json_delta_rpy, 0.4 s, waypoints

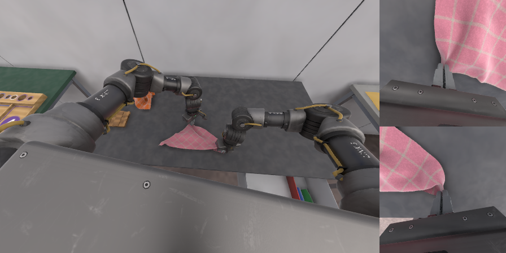R 392 -121 829, 0 1 -100, 35 -94 -1, 2. L 533 89 829, 0 0 -100, -84 55 0, 2. Base. Head 12 60. Camera 117 14 1521, 49 10 -87, 21 -98 0

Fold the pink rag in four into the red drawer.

{"right": {"position": {"x": 7.0, "y": -0.1, "z": 50.0}, "rotation": {"roll": -0.1, "pitch": -0.2, "yaw": 12.1}, "grip": 0.00}, "left": {"position": {"x": -0.8, "y": 5.7, "z": 49.6}, "rotation": {"roll": -0.1, "pitch": 0.4, "yaw": 3.5}, "grip": 0.00}}
